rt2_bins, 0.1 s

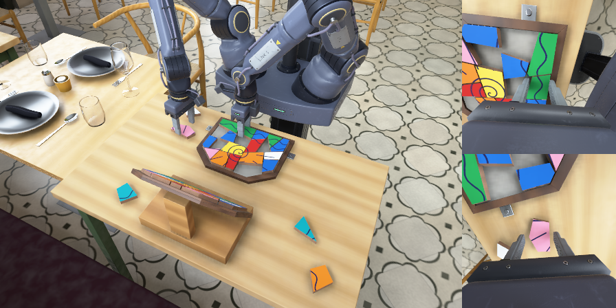R 387 -195 34, 0 0 -100, 100 -10 0, 59. L 296 -14 26, 0 0 -100, -100 -6 0, 40. Base. Camera 1048 374 789, -60 -35 -72, -50 87 -1

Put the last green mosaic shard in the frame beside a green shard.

0 128 128 126 128 128 128 118 128 128 128 128 128 128 253 128 128 128
